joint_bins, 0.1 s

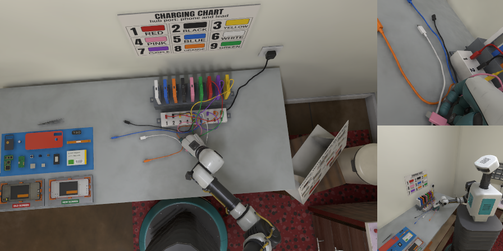R joints -15 31 105 27 -49 5, 382 -362 817, 3 1 -100, 100 8 3, 8, tips 18 31 107, 18 63 108, 7 44 74, -10 41 66, -21 39 60. Torso joints 430. Base. Camera 283 -297 2091, 14 -10 -99, -63 -78 -1

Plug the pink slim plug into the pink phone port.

128 128 128 128 128 128 20 128 128 128 128 128 128 128 128 128 128 128 128 128 128 128 128 128 128 128
